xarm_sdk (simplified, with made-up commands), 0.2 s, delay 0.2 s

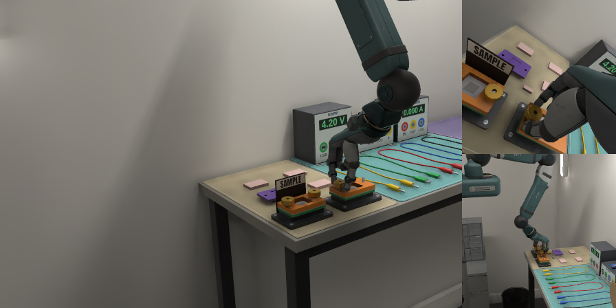R 382 29 54, 4 15 -99, 98 -18 1, 15, tips 15 25 124, 15 68 125, 6 44 74. Camera -325 759 430, 80 -52 -29, -56 -82 -8
arm.set_servo_cartesian([381.7, 28.9, 53.5, 179.5, -9.0, 79.4])
arm.set_gripper_position(136)
arm.move_thumb(15.1, 25.4, 124.2)
arm.move_index(15.0, 67.9, 125.0)
arm.move_middle(6.4, 43.5, 73.8)

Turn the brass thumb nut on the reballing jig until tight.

arm.set_servo_cartesian([382.4, 29.8, 53.3, 179.8, -1.2, 91.1])
arm.move_thumb(14.9, 25.2, 124.3)
arm.move_index(14.9, 67.5, 125.0)
arm.move_middle(6.2, 43.6, 73.4)
